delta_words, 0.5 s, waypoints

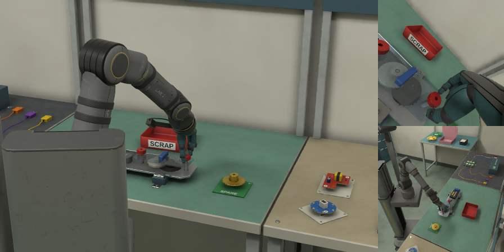R -4 742 1604, 0 100 0, 38 0 92, 21, tips 13 16 104, 13 64 105, 5 36 62. Base. Camera 1664, 0 38 93, 100 0 0

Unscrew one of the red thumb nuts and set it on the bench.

R left 3 down 1 away 2 ccw 1 close 4t500503500i500496500m500500500 B500500500
